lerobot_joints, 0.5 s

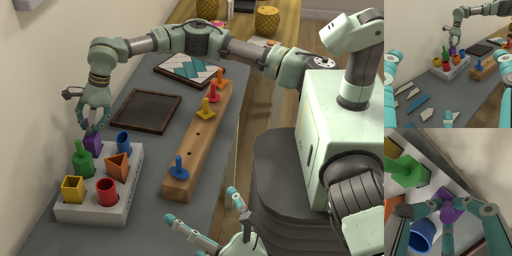R joints 97 29 -95 61 -106 85 -90, 691 -199 147, 27 21 -94, 14 -97 -17, 17, tips 0 -18 146, 15 7 145, -13 8 145. L joints -32 64 57 143 -75 48 -101, 344 262 301, 63 -77 -14, -69 -63 35, 142, tips 0 82 147, 71 -41 147, -71 -41 147. Torso joints 401. Base. Camera 332 760 943, 4 -77 -64, -100 -4 -2
{"right_j1.pos": 97.5, "right_j2.pos": 29.4, "right_j3.pos": -95.0, "right_j4.pos": 61.3, "right_j5.pos": -106.4, "right_j6.pos": 85.5, "right_j7.pos": -90.1, "right_grip.pos": 12, "right_thumb_x.pos": 0.0, "right_thumb_y.pos": -17.7, "right_thumb_z.pos": 146.1, "right_index_x.pos": 15.3, "right_index_y.pos": 6.9, "right_index_z.pos": 145.4, "right_middle_x.pos": -13.4, "right_middle_y.pos": 7.6, "right_middle_z.pos": 145.2, "left_j1.pos": -32.4, "left_j2.pos": 64.2, "left_j3.pos": 57.4, "left_j4.pos": 143.4, "left_j5.pos": -75.5, "left_j6.pos": 47.8, "left_j7.pos": -101.5, "left_grip.pos": 100, "left_thumb_x.pos": 0.0, "left_thumb_y.pos": 82.0, "left_thumb_z.pos": 146.6, "left_index_x.pos": 71.1, "left_index_y.pos": -41.1, "left_index_z.pos": 146.5, "left_middle_x.pos": -71.1, "left_middle_y.pos": -41.0, "left_middle_z.pos": 146.5, "t1.pos": 400.9, "forward.pos": 0.0, "left.pos": 0.0, "turn_left.pos": 0.0}

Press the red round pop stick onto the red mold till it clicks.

{"right_j1.pos": 103.2, "right_j2.pos": 29.9, "right_j3.pos": -95.8, "right_j4.pos": 61.8, "right_j5.pos": -105.7, "right_j6.pos": 90.7, "right_j7.pos": -91.8, "right_grip.pos": 26, "right_thumb_x.pos": 0.0, "right_thumb_y.pos": -26.1, "right_thumb_z.pos": 146.1, "right_index_x.pos": 22.6, "right_index_y.pos": 12.2, "right_index_z.pos": 146.3, "right_middle_x.pos": -22.8, "right_middle_y.pos": 13.4, "right_middle_z.pos": 146.6, "left_j1.pos": -32.4, "left_j2.pos": 64.0, "left_j3.pos": 57.6, "left_j4.pos": 143.5, "left_j5.pos": -75.5, "left_j6.pos": 48.0, "left_j7.pos": -101.5, "left_grip.pos": 100, "left_thumb_x.pos": 0.0, "left_thumb_y.pos": 82.0, "left_thumb_z.pos": 146.6, "left_index_x.pos": 71.1, "left_index_y.pos": -41.1, "left_index_z.pos": 146.5, "left_middle_x.pos": -71.1, "left_middle_y.pos": -41.1, "left_middle_z.pos": 146.5, "t1.pos": 401.1, "forward.pos": -0.2, "left.pos": 0.0, "turn_left.pos": 0.0}
